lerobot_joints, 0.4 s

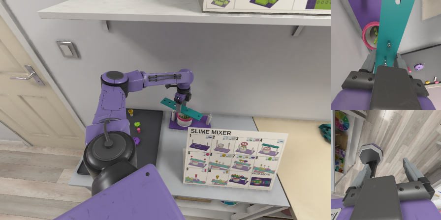R joints 170 -19 -34 129 44 -65 -31, 348 -376 365, 0 0 -100, 0 -100 0, 94. L joints 83 77 83 81 -63 -92 -35, 489 527 169, 0 0 -100, -92 -40 0, 53. Torso joints 815. Base. Head 58 46. Camera 93 69 771, 37 59 -72, 85 -53 0
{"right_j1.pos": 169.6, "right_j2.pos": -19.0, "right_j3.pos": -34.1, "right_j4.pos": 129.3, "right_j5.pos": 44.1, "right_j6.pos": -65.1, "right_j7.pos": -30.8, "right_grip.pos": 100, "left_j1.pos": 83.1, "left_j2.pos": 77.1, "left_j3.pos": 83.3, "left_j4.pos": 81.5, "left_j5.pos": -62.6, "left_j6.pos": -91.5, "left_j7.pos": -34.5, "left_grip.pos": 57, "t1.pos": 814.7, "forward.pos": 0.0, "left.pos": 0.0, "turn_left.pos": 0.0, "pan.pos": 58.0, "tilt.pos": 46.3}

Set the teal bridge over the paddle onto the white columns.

{"right_j1.pos": 169.6, "right_j2.pos": -19.0, "right_j3.pos": -34.2, "right_j4.pos": 129.3, "right_j5.pos": 44.1, "right_j6.pos": -65.0, "right_j7.pos": -30.8, "right_grip.pos": 100, "left_j1.pos": 85.3, "left_j2.pos": 65.5, "left_j3.pos": 81.4, "left_j4.pos": 69.3, "left_j5.pos": -60.0, "left_j6.pos": -92.0, "left_j7.pos": -15.4, "left_grip.pos": 43, "t1.pos": 814.8, "forward.pos": 0.0, "left.pos": 0.0, "turn_left.pos": 0.0, "pan.pos": 57.9, "tilt.pos": 46.3}
